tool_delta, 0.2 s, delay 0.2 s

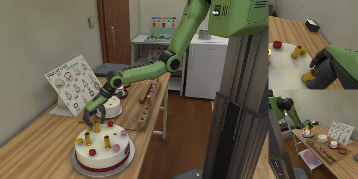R -192 542 768, -1 100 -2, -94 -2 -33, 34, tips 15 22 124, 24 71 126, 6 71 125, -10 42 59. Base. Camera 676, -1 44 90, 100 3 0

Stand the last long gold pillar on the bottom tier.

R493487461500500502503t500499500i500502500m500502500r500499507 B500500500
